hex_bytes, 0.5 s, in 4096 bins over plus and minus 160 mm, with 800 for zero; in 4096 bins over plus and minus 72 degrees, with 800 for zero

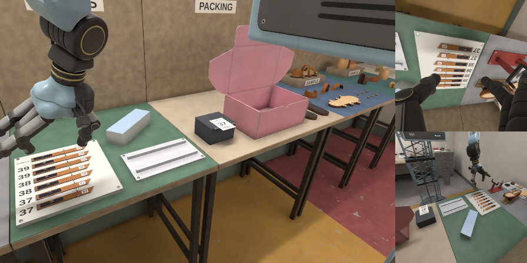R -314 320 491, -37 93 9, -71 -22 -67, 89, tips 0 -58 176, 30 124 158, 0 55 178, -30 123 159. Base. Camera 496, 3 49 87, 100 -5 0

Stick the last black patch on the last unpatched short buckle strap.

done
